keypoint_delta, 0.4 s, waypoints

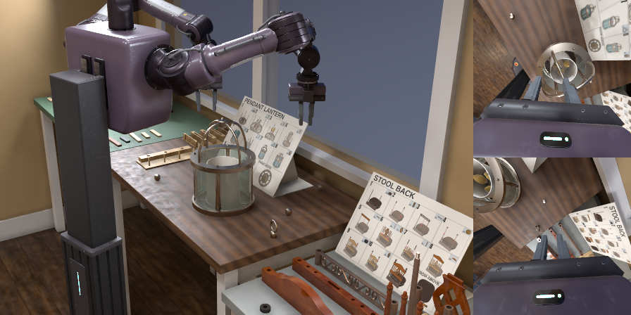R 219 622 1812, 0 100 0, 100 0 1, 18. L -104 640 2012, 1 100 1, 100 -1 3, 42. Base. Camera 990, 0 38 92, 100 0 0

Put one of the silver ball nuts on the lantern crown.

R500500501500501499500500499 L414598565496501518502500482 B500500500
